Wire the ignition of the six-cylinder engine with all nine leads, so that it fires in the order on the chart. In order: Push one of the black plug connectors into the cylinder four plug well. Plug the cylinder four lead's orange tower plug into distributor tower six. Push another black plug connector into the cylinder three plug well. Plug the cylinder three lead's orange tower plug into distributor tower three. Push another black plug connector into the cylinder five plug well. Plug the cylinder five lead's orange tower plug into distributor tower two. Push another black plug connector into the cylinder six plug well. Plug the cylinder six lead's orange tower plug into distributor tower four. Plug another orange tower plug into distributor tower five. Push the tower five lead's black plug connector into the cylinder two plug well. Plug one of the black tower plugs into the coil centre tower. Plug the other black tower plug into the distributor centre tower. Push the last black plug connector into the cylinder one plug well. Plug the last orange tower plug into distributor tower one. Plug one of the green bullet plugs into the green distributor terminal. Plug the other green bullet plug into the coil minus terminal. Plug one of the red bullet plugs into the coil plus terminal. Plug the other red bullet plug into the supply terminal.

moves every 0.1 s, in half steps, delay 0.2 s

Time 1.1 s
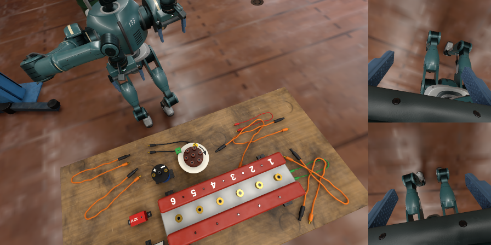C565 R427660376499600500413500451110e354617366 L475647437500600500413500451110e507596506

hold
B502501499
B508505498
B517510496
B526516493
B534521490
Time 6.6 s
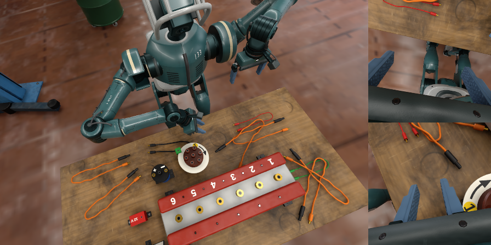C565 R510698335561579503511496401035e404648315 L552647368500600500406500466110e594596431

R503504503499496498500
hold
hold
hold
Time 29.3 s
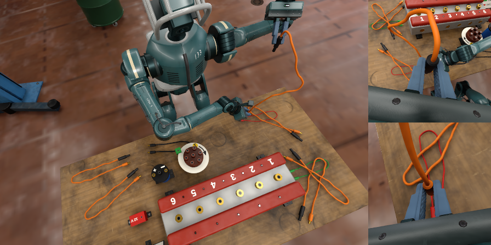C565 R571712362568571516516506402013e467666321 L578622384492567427401499510016e610648455

R450468471502504501500 L465534412501506502500
R447470470502504501500 L467536412501504502500
R446472468502506501500 L467536412501504502500
R447476464502506501500 L465536410500506500500e508472443
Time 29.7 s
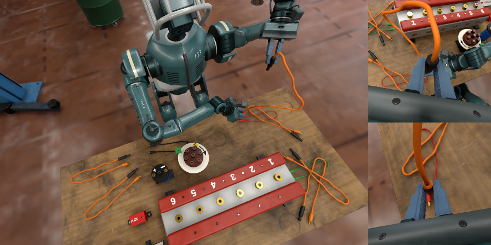C565 R561705356568571515514507401013e457662316 L571629366488569428401499515016e613643448

R447480462502506499500 L465538410500504500500
R446482460500506500500 L465540412500504500500
R446484460500508500500 L463542413
R448484459500508500500 L463542413500504500500
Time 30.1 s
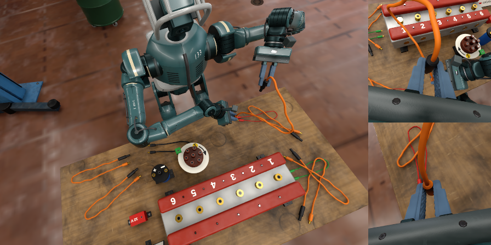C565 R549700349569571513510509401013e444659312 L564637347486570430402498518016e615638436

R446484460500508500500 L463542413
R446484458499510498500 L465540412500502500500
R446486458499510498500 L466538414500502500500e486494421
R444484459498510499500 L466538414498504501500e482494426
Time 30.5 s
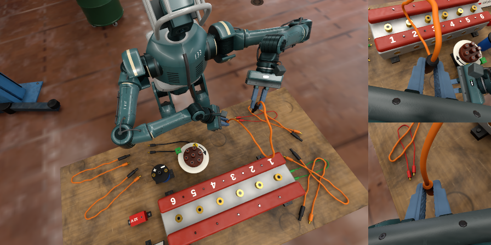C565 R537696340570571509503509400013e430656310 L556647329484570431402498521016e614635419

R444482459498512499500 L466538414
R444482460497512497500 L465538412500502500500
R446482460497512497500 L465536410500502500500
R446484460497512497500 L465538410
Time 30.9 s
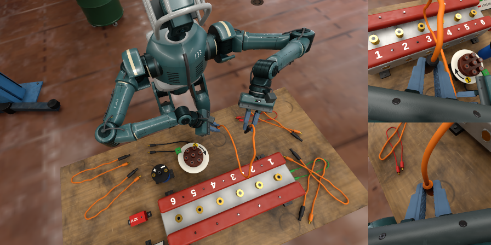C565 R525693331571570502495508400013e415654312 L548655311482570431403497523016e610634402

R446486458496512495500 L465538410498502499500
R446486458494512495500 L465536410
R446486458494512495500 L463536411
R444486460494514495500 L463540413498500499500
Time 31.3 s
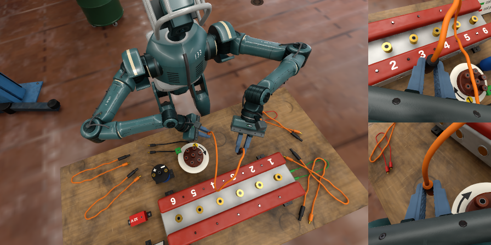C565 R513690322573568494486506401013e400653316 L540663292481570432403498525016e603636385

R442490461494516493500 L463542413
R440490462494516493500 L463542413498500499500
R441490464494514493500 L465540412
R445492469494514493500 L466540416498500499500
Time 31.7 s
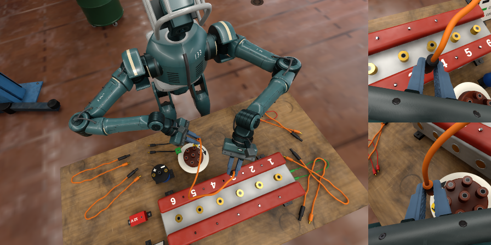C565 R501687314575564483475502403013e387653323 L532672273481570431403499526016e591640370

R457500475496512495500 L471540425
R470506484497508497500 L477540436
R484516490 L484538455
R495520497 L492534475
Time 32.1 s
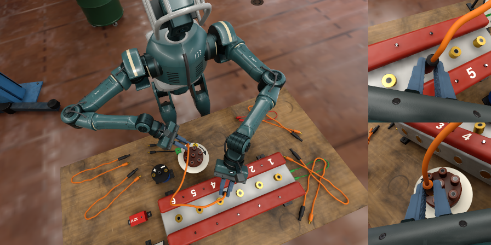C565 R491686308575560474467500406013e376653333 L524681256481570431404500526016e576645359

R500518500 L499522490
R500510500 L501514498
R500504500
L500502500
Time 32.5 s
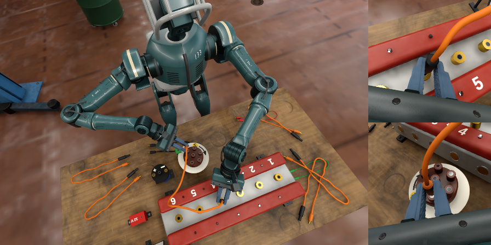C565 R489690307575560473466500406013e374654334 L523688251481569431403500526016e569649355

hold
R500500500
hold
R502502499 L500502500
